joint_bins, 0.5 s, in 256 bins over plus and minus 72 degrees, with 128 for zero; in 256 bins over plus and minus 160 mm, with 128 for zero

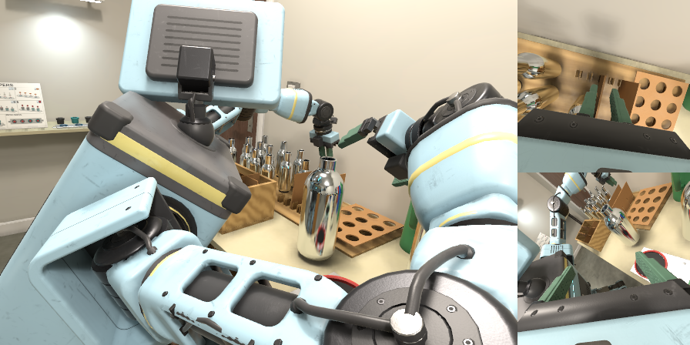R joints 149 58 -88 107 -27 62 -10, 437 -123 392, -6 88 -48, 84 -21 -50, 110. L joints -24 136 30 50 126 -64 18, 658 570 188, 29 12 -95, 44 -90 2, 24. Torso joints 336. Base. Camera 127 -632 542, 20 93 -32, 98 -19 8

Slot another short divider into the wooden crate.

128 128 128 128 128 128 128 255 120 125 128 134 126 139 132 56 128 128 128 128
